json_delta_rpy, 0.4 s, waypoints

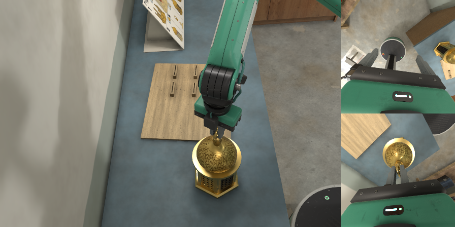R 433 -487 278, -1 -1 -100, -28 96 -1, 12. L 500 -27 400, 0 0 -100, 0 -100 0, 110. Base. Camera 788 -156 1026, -33 -50 -80, -75 65 -10

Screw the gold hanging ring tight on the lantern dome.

{"right": {"position": {"x": 1.5, "y": -1.4, "z": 0.1}, "rotation": {"roll": -0.4, "pitch": -0.7, "yaw": -49.8}}, "left": {"position": {"x": 0.3, "y": -0.1, "z": -0.2}, "rotation": {"roll": -0.1, "pitch": 0.0, "yaw": 0.0}}, "base": {"forward": 0.2, "left": 0.0, "turn_left": 0.0}}
